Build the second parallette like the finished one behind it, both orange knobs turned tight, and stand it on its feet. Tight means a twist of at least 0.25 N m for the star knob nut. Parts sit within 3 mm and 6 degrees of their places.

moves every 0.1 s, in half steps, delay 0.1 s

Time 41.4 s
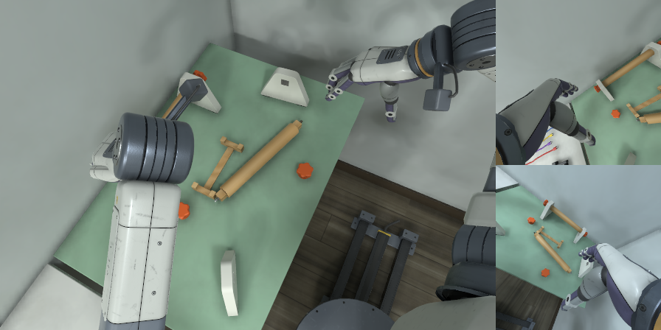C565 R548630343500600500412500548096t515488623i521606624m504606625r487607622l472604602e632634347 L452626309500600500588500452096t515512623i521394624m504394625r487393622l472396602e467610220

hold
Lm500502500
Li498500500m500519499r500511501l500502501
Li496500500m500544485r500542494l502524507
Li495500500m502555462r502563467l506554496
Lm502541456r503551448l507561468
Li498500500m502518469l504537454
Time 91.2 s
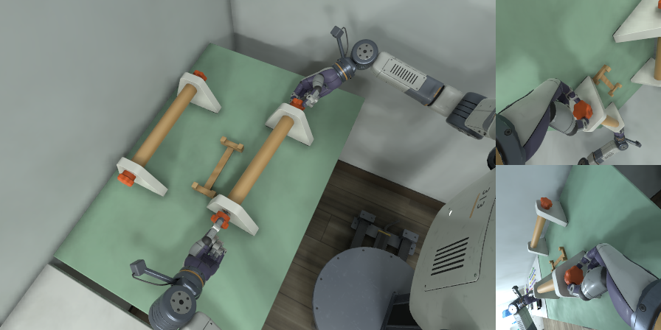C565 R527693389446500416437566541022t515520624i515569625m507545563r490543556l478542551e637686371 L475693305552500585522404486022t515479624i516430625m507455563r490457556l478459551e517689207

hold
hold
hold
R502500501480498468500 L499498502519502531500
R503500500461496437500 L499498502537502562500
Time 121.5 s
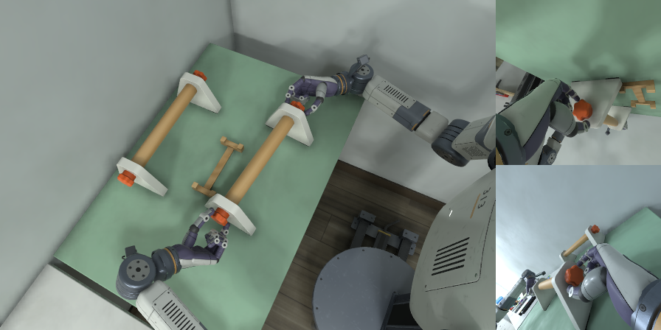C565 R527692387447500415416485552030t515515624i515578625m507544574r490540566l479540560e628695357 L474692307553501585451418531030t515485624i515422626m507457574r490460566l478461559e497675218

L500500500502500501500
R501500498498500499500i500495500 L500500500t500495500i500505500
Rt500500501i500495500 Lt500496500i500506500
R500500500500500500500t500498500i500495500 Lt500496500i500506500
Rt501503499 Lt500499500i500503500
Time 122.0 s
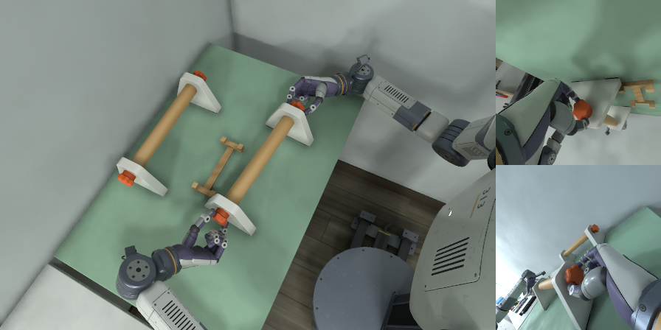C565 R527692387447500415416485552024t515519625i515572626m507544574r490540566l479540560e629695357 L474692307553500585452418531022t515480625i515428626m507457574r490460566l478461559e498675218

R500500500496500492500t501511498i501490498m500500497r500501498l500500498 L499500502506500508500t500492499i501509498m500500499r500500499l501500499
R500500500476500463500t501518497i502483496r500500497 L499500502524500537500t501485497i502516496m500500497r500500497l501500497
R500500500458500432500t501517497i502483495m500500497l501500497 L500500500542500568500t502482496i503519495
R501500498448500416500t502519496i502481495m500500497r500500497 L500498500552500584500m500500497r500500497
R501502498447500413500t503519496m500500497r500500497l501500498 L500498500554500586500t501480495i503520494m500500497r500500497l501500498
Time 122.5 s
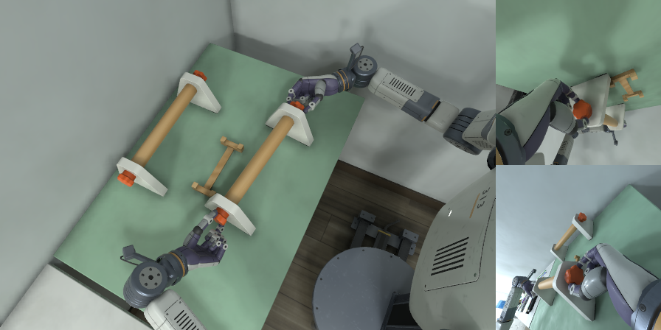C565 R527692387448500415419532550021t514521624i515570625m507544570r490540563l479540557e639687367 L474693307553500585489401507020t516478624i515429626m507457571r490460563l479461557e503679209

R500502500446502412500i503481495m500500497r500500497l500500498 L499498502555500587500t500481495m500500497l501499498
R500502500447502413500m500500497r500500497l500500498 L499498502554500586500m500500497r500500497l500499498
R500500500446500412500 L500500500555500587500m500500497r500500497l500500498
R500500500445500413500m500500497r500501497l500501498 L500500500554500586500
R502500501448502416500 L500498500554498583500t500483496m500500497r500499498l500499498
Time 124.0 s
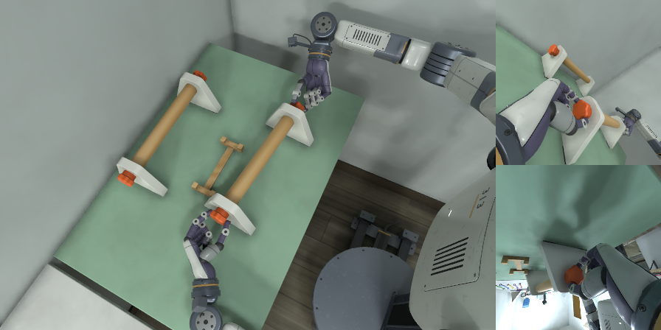C565 R527693387447500415540588475021t515521624i516570625m507545563r490543556l478542551e616664395 L474692307553500585585503447021t514478624i514429626m507455562r490458556l478458551e539700212

R500500500503498503500t500504499i500496499 L500498500497500497500t501496499i501504499
R500500500508498512500t500499500i500501500 L500500500492500488500t500501500i500499500
R500500500524500537500t500497500i500503500 L500500500476500463500t500503500i500496500
R500500500539500563500t500495500i501506500m500500501 L501500498463500438500t501505500i500494500m500500501r500500501e459476446
R501500498549500576500t499494500i500506500m500499505r500498503l501498503 L501500498453500425500t502506500i501493500m500501505r500502503l500502504
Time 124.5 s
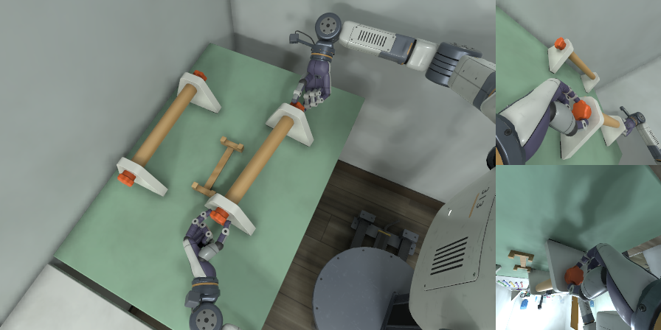C565 R527693387447500415517598489027t515518624i515574626m507545563r490543556l478542551e623665394 L474692307554500584582475448027t514482624i514425626m507455562r490458557l478458551e535697205

R500500500551500583500t500495500m500500506r500498507l500498505 L500500500448500418500t501503500i501496500m500501506r500501506l500501503
R499500502554500586500t500498500i499501500m500500506r500499505l500499504 L500502500446498414500m500500506r500501504l501502504
R499500502558500594500t500501500m499500506r500500502l500500502 L500502500443498409500i500501500m499500506r500500503l501501505
R500498500559500598500t500502500r500500502l501500502 L500502500439500404500m499500505r500500502
R502498501558502597500m500499503 L498500499441500405500m500501504r500500502
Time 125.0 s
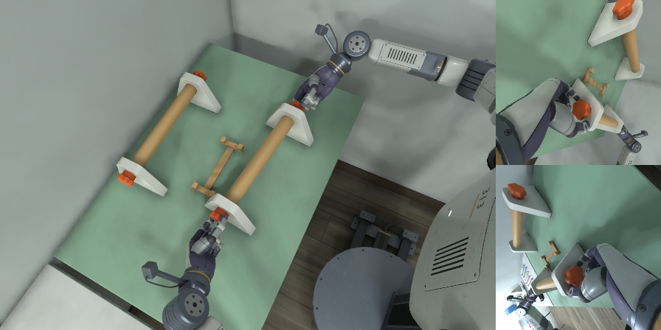C565 R527692387448500414442574535031t515515624i515578626m506544572r490541562l478540556e641674382 L474692307553500585533408479031t515485624i515421626m506456572r490460563l479461558e514686202

R500500503558502597500m500500502r500500502l500500502 L498500499441500405500r500500502
R499502502559502595500r500500502l500500502 L500500500442500406500m500500501r500500502l500500501
R498502499555502587500r500500502 L502498501445502413500r500500502
R500502497534500556500 L502498501466502444500
R501502498514500524500r500499501l501500501
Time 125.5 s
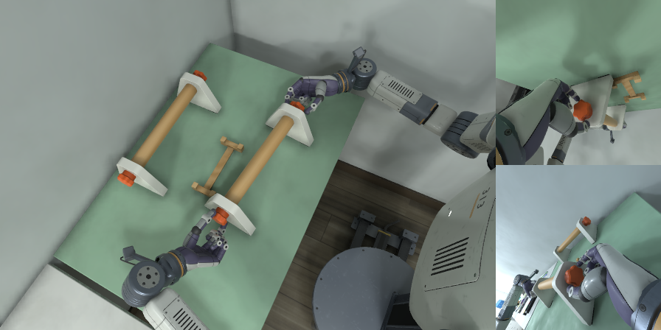C565 R527693387447500415415495553031t515515624i515578626m506544574r490541565l478539559e632694359 L474692307553501585461411525031t515485624i515422626m506456574r490460566l478461560e500677216

L503500503498502496500
R501498498
hold
Rt500505500i500494500 Lt500495500i500506500
L497500500502500501500
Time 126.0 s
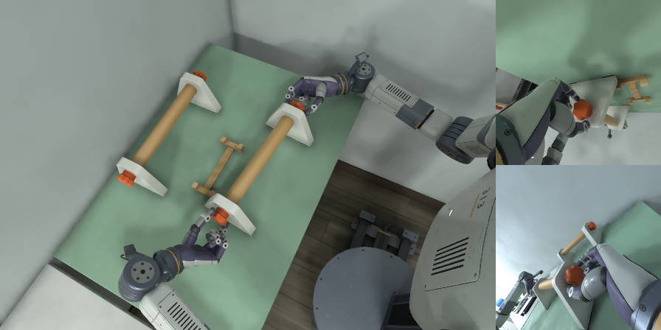C565 R527693387447500415415493553029t515516624i515577626m506544574r490540566l479539559e631694358 L474692307554500584460412526029t515484624i515423626m506456574r490460566l478461560e499677217

Ri500494500 Li500506500
Rt500504500i500494500 Lt500496500i500506500
Ri500498500 Li500501499
Rt500502500i500495499 Lt500497500
R500500500488500477500t500509498i501489497m500500498r500501498l500500499 L500500500512498520500i500507499
R500500500464500442500t501516496i502482495m500500497r500500497l500500497 L500502500535498555500t501490498i502515497m500500497r500500498l501500498
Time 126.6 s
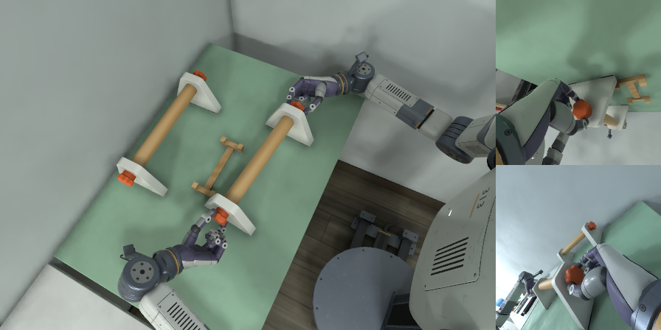C565 R527692387447500415415494553023t515520624i515572626m506544574r490540566l479539559e633693359 L474692307554500584461411525023t515479624i515426625m506456574r490460566l478461560e500678216

R501500498448500416500t502519496i502481495m500500497r500500497 L500500500552500584500t501484496i502521495r500500497
R501500498442500406500m500500497r500500497l501500497 L500498500558500594500t501482496i503520495m500500497l501500497
R500502500441500402500t503519496m500500497r500500497 L499498502559500595500m500500497r500500497
R500502500439500401500m500500497r500500497l501501498 L499498502561500596500m500500497r500500497l501500497
R500500500439502401500m500500497r500500497l500500498 L499498502562500595500m500500497e590550478
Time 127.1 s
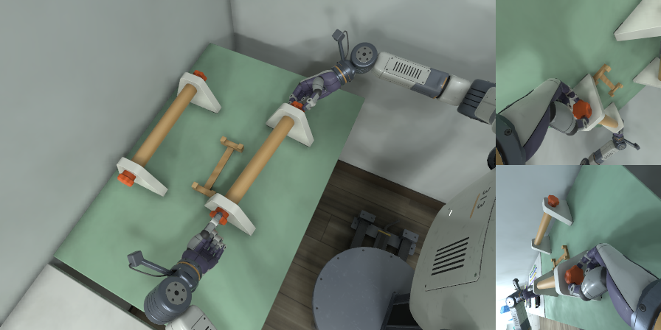C565 R527693387448500415443575535021t514521624i515570625m506544569r490540561l479540555e640672384 L474693307554501584534408479021t516478624i515429625m506456570r490460562l479461556e516687201

R502500501442502406500 L500498500559500589500m500500497r500500497l500499498
R502500501447500413500m500500497r500501497l500500498 L500498500554498586500m500500497l500500498
R500500500449500417500 L499498502551498580500
R500500500451500421500m500500497l500501498 L499498502549498576500m500500497r500499498l500499498
R500498500459500433500 L500500500542498565500e554532570
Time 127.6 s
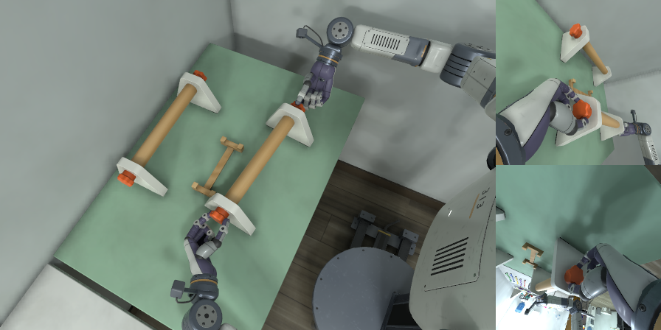C565 R527693387447500415518598489021t514521624i514570625m506544565r491541557l479540552e622664395 L474692307554500584582475448021t514478624i515429625m506456565r490460559l479461553e535698206

R500498500478498461500m500501498r499501499l500501499 L500500500524498540500
Lm500499499r500499499l500499499
L501498498
Ri503481495r500502499
R500500500500500500500t502517496r500501500l500501500 Li502518495
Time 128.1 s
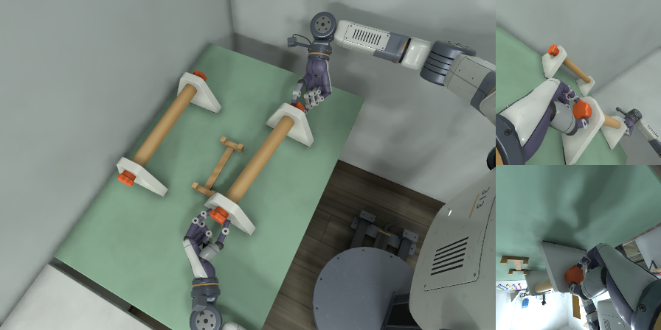C565 R527693387447500415540588475021t515521624i514571625m506545563r490542556l478541551e616664395 L474692307553501585585503447021t515479624i515429625m506455563r490458557l478459551e539700213

R500500500502500501500t501508498i501491498 L500498500500500497500t501492498i501509498
R500500500503500505500t500499500i499500500r500499500l500499500 L500498500497500495500t500501500i500499500
R500500500517500524500t500498500i500503500r500499500l500499500 L500500500485500475500t500502500i500498500
R500500500533500551500t500496500i500504500 L500500500468500448500t501504500i501496500
R500500500544500570500t500494500i501507500m500499503r500499502l501500501 L501500498456500430500t501505500i500494500m500501503r500501502l500501502e449472445
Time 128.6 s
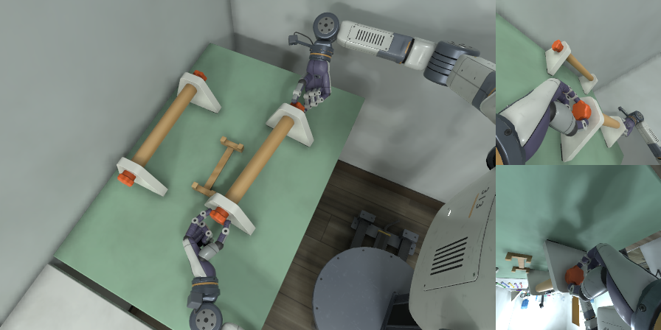C565 R527693387447500415523596486026t515519624i514574626m506545563r490542556l478541551e622664395 L474692307554500584583482447025t514481624i515427625m506455563r490458557l478459551e536698207

R500500500549500579500t500494500i501505500m500499506r500499503l501499503 L501500498450500423500t501504500i500495500m500501506r500501504l501502503
R500500500551500583500t500497501r500499507l501498504 L500502500446500417500t501502500m500500507r500501503l501502505
R499500502553500587500t500501501m500500506l500499505 L500502500444500410500m500500506r500500506l500501503
R499498502556500593500t500502500m500500506r500500504 L500502500441498405500m500500505l500500502
R500498500559500595500r500500503l500500503 L498500499438498402500m500500504r500500504l500500502
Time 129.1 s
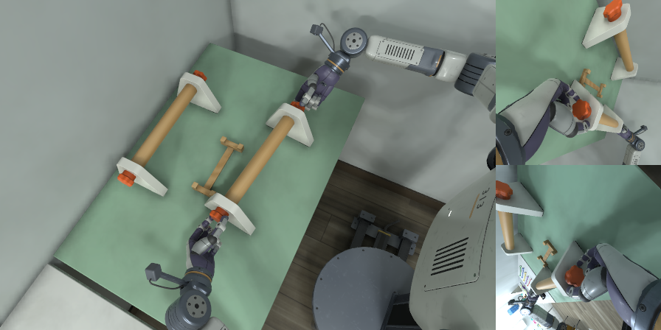C565 R527693387448500415450581530031t515515625i515579626m506544571r490540563l478539557e640671385 L474692307553500585539411475031t515485624i515422625m506456572r490460563l478461556e517688202

R502500501559502595500 L498500499438500402500
R500502503558502597500r500500502 L500500500439502404500r500500502l500500502
R499502502559500595500l501500501 L502500501439502404500
R498502499547500578500 L502498501451500421500l500500502
R500500497527502543500 L500498503474500456500
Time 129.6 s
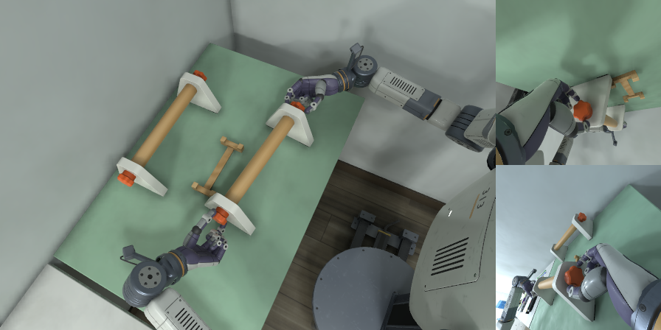C565 R527693387447500415415500553031t515515624i515579626m506544574r490540566l479539559e633693360 L474693307553501585461412526031t515485624i515422625m506456574r490460566l478461559e500678217

hold
R501498498502500501500
hold
Rt500505500i500495500 Lt500495500i500505500
R500500500 L500500500
